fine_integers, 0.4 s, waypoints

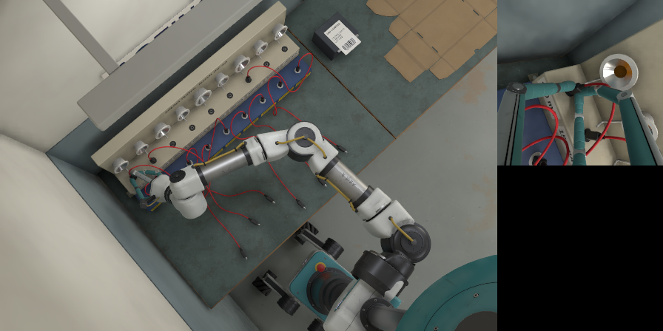R 819 143 123, 79 20 -57, 45 -83 33, 6, tips 0 -15 196, -3 4 197, -7 2 201. Base. Camera 381 68 1525, 12 -13 -98, -76 -64 0
81871,14340,12319,25681,8968,14102,552,0,-1465,19560,-296,447,19730,-718,203,20075,0,0,0

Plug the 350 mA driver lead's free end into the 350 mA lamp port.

81844,14332,11346,25708,9011,13933,8009,0,2387,17761,-4947,-2849,15840,5076,-2965,15576,-2,-1,-1
